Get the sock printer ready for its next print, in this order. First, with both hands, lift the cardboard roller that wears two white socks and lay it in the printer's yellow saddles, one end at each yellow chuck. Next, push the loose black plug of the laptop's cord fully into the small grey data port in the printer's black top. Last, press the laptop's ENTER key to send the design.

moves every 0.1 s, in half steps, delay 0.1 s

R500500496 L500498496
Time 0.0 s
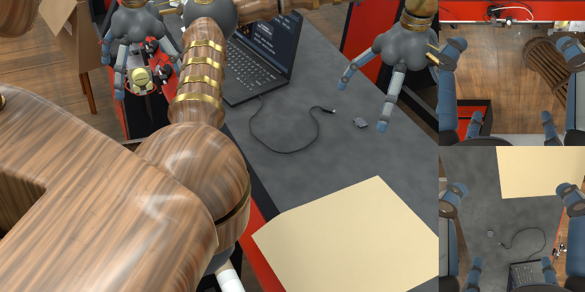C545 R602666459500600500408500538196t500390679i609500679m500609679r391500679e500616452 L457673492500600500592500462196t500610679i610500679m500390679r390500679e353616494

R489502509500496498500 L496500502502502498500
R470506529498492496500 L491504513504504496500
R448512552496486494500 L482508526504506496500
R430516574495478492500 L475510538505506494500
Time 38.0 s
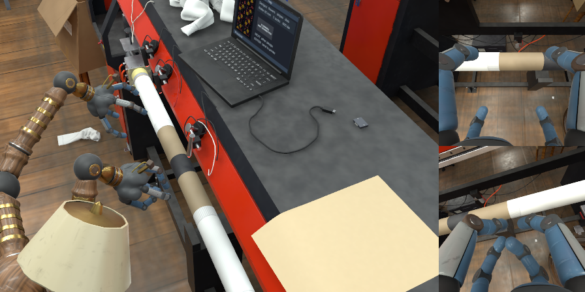C545 R458795494565571527462561430004t500475678i528500679m500498647r472500679e406820401 L415797596565571527573450454160t500590679i589500679m500410679r411500679e332787488

R502458498m500493491e502458504 L500456498e506460503
R502456498m500494491e500456504 L500456496e506458503
R502460496m500494491e500460502 L502460496e506464503
R502464496m500495492e502464502 L502462496e506466503
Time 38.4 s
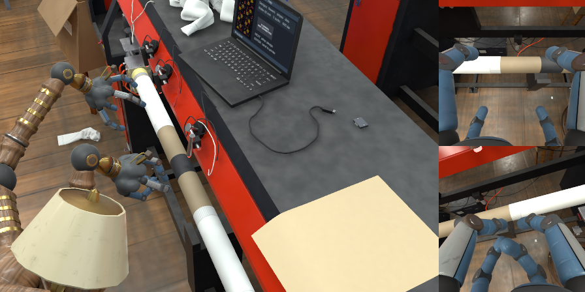C545 R458785494565571527462561430000t500475678i528500679m500490635r472500679e405810401 L415788596565571527573450454160t500590679i589500679m500410679r411500679e332777488

R502462498m500495493e502462504 L502460496e506464503
R502464498m500495494e502464504 L502462496e506466503
R502462496m500495494e502464504 L502462496e508466503
R502460496m500495494e502462504 L502460496e508464503
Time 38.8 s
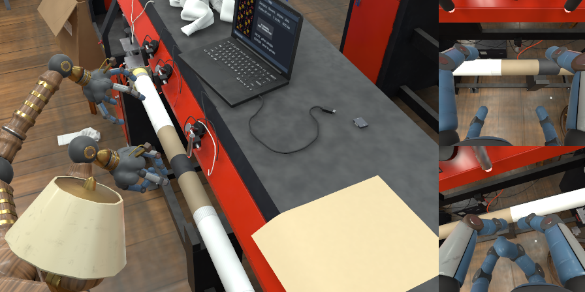C545 R458778494565571527462561430000t500475678i528500679m500484627r472500679e405802401 L415780596565571527573450454160t500590679i589500679m500410679r411500679e332769488

R502460496m500495494e502460504 L502458496e508464503
R502460496m500496494e502460502 L502458496e506462503
R502456496m500496494e502456504 L502456496e506458503
R502456498m500496494e502456504 L500456496e506458503
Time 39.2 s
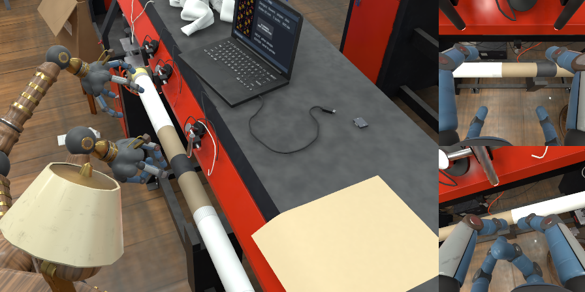C545 R458769493565571527462561430000t500475678i528500679m500478620r472500679e405794401 L415771596565571527573450454160t500590679i589500679m500410679r411500679e332761488

R502456498m500496494e502456504 L500454496e508458503
R500458496e502458504 L502456496e508460503
R500456496e502458504 L502456496e508460505
R502458496e502458504 L502458496e508462503
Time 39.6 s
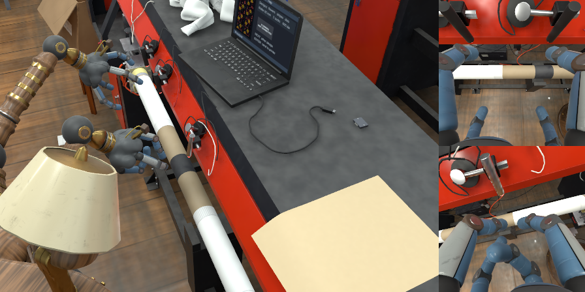C545 R458760494565571527462561430000t500475678i528500679m500474613r472500679e406784401 L415762596565571527573450454160t500590679i589500679m500410679r411500679e332752488

R502458496e502456504 L502456498e508460503
R502454496e500454504 L502452496e508456503
R502460498e500460504 L502458496e506460503
R502466498e502464504 L500464496e508468503
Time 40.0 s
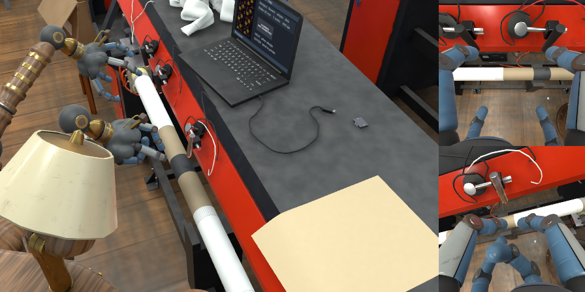C545 R458750494565571527462561431000t500475678i528500679m500474613r472500679e405775401 L415752596565571527573450454160t500590679i589500679m500410679r411500679e332742488

R502462496e502462504 L500462496e508466503
R502460496e502460504 L502458496e508462503
R502462496e502462504 L502460496e508462503
R502462496e502462504 L502462496e508464503
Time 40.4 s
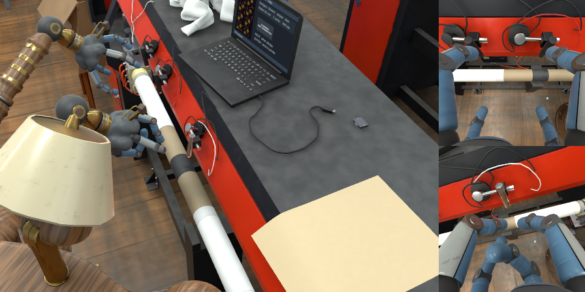C545 R458742494565571527462561430000t500475678i528500679m500474613r472500679e405767401 L415744596565571527573450454160t500590679i589500679m500410679r411500679e332734488

R502460496e502462504 L502460496e508464503
R502460496e502460504 L502460496e508464503
R502460496e502458504 L502458496e508462503
R502458496e502458504 L502456496e508460503
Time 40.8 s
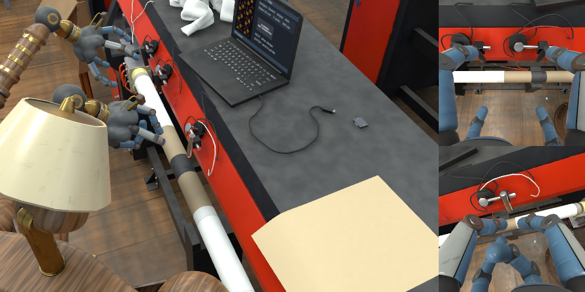C545 R458734494565571527462561430000t500475678i528500679m500474613r472500679e405759401 L415736596565571527573450454160t500590679i589500679m500410679r411500679e332726488

R502458496e502458506 L501456494e508460503
R502462496e502462504 L501462494e506464503
R502470498e504466502 L502468496e506470503
R502478498e504474502 L502476498e508476503
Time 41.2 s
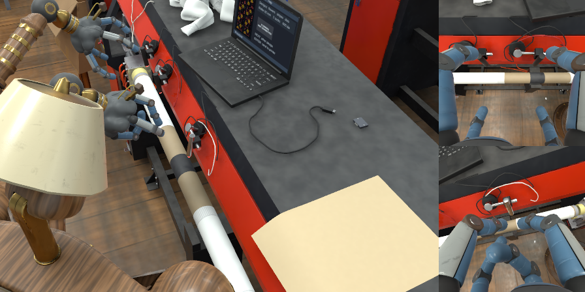C545 R458726494565571527462561430000t500475678i528500679m500474613r472500679e405750400 L415728596565571527573450454160t500590679i589500679m500410679r411500679e332717488

R502484496e502480504 L502482496e508484503
R502490496 L502488496e506492503
hold
R502496496
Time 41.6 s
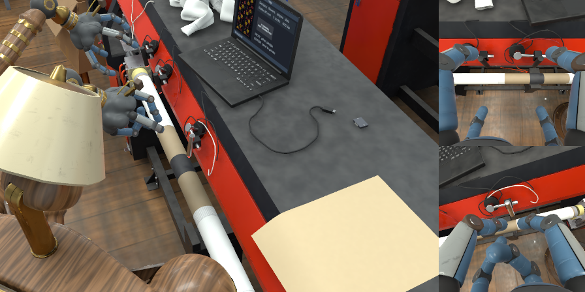C545 R458723494565571527462561430000t500475678i528500679m500474613r472500679e406746400 L415725596565571527573450454160t500590679i589500679m500410679r411500679e332713488

hold
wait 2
R522478502504508500500e501478514
R547458512508518497500e504456530
R574446522512528497500e516444549
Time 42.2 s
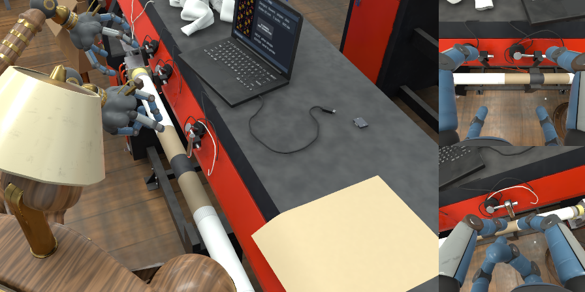C545 R459721494566570526461562432000t500475678i528500679m500474613r472500679e405745401 L415725596565571527573450454160t500590679i589500679m500410679r411500679e332713488

R593444530514534497500e527438560
R607460535514534497500e535444563
R613476537514532495500e548460568 L502498496
R617490534514530495500e560480571
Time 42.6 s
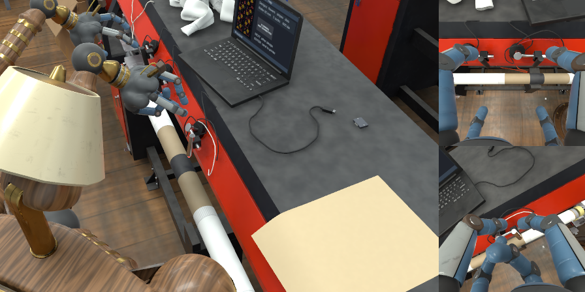C545 R479711501573567516448568449000t500475678i528500679m500474613r472500679e410732413 L415725596565571527573450454160t500590679i589500679m500410679r411500679e332713488

R617496536514528495500e570490572
R617498536514528497500
R617498536514528497500
R619498536514528495500
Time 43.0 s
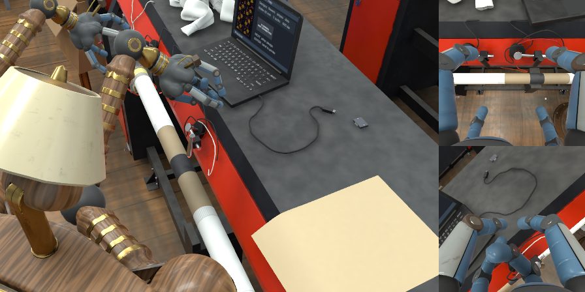C545 R505710510577564504440574469000t500475678i528500679m500474613r472500679e425728428 L415725596565571527573450454160t500590679i589500679m500410679r411500679e331714487

R619498536512528495500
R617500536512528497500
R616504539514528497500
R616510541514524497500
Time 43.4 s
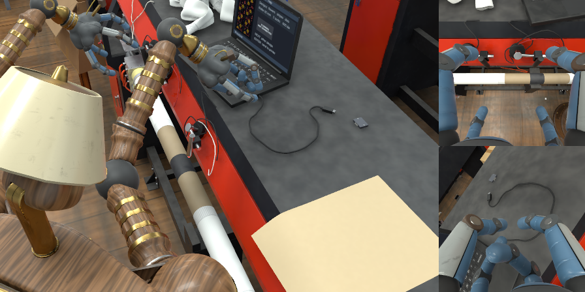C545 R531710519578562491437577490000t500475678i528500679m500474613r472500679e445722442 L415725596565571527573450454160t500590679i589500679m500410679r411500679e331714487

R614518541512522497500
R606522541510520499500
R598526540510516499500
R587526531508512499500
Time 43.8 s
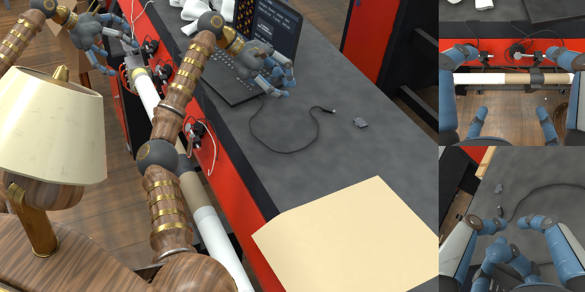C545 R555713529577561480439579508000t500475678i528500679m500474613r472500679e470714452 L415725596565571527573450454160t500590679i589500679m500410679r411500679e331714487

R574528522508510499500
R566526517508508499500
R550526504
R533526489
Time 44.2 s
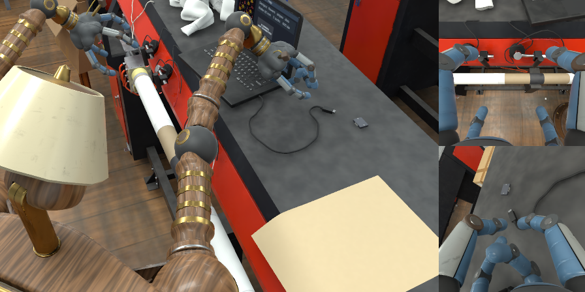C545 R573719536575561476442579518000t500475678i528500679m500474613r472500679e494705454 L415725596565571527573450454160t500590679i589500679m500410679r411500679e331714487

R513518487
hold
R498500494500500500500
hold
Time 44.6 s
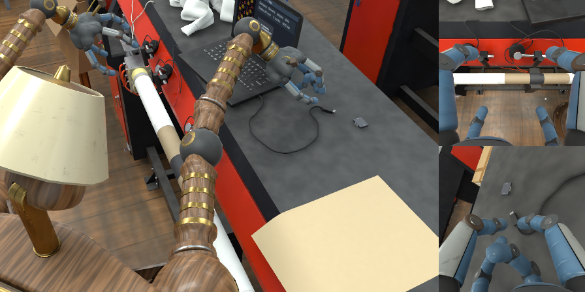C545 R577723535575562476441579519000t500475678i528500679m500474613r472500679e494709455 L415725596565571527573450454160t500590679i589500679m500410679r411500679e331714487

hold
hold
R501498492
R499498490
